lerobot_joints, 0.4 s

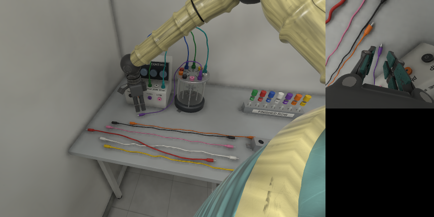R joints 113 4 43 87 -59 -54 -26, 775 80 74, 1 -6 -100, 100 -2 1, 32. Torso joints 661. Base. Camera 134 133 602, 73 -20 -66, -27 -96 -1
{"j1.pos": 113.3, "j2.pos": 3.5, "j3.pos": 43.4, "j4.pos": 86.6, "j5.pos": -58.9, "j6.pos": -54.1, "j7.pos": -26.2, "grip.pos": 29, "t1.pos": 660.9, "forward.pos": 0.0, "left.pos": 0.0, "turn_left.pos": 0.0}

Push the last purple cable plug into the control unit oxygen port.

{"j1.pos": 110.7, "j2.pos": 3.5, "j3.pos": 40.7, "j4.pos": 86.5, "j5.pos": -60.2, "j6.pos": -50.7, "j7.pos": -24.5, "grip.pos": 29, "t1.pos": 660.7, "forward.pos": -0.1, "left.pos": 0.0, "turn_left.pos": 0.0}
